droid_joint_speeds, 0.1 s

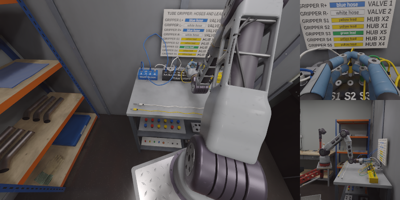R joints 36 45 125 -14 -83 92, 865 -340 123, 93 -36 3, -36 -93 0, 0, tips 18 -2 146, 18 7 145, -18 12 145, -18 -10 145. Torso joints 410. Camera 287 166 500, 64 -20 -74, -30 -95 0

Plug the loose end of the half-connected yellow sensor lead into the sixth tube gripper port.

[-0.02, 0.16, -0.05, 0.02, -0.30, -0.20, 1.00, 0.000, 0.000, 0.000, 0.000, 0.000, 0.000, 0.000, 0.000, 0.000, 0.000, 0.000, 0.000, 0.000]
